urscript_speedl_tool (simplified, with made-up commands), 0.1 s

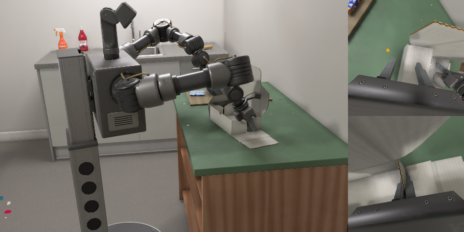R 331 632 1495, 47 87 15, 31 0 -95, 3. L 224 544 1731, 52 84 -16, 31 -36 -88, 52. Base. Camera 652, -1 35 94, 100 4 0

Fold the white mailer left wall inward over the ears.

right: speedl(in_tool([0.000, 0.000, 0.000, 0.00, 0.00, 0.00]), a=5)
right: rq_move(244)
left: speedl(in_tool([-0.054, 0.040, 0.017, 0.00, 0.17, 0.03]), a=5)
left: rq_move(107)
set_base([0.000, 0.000, 0.00])
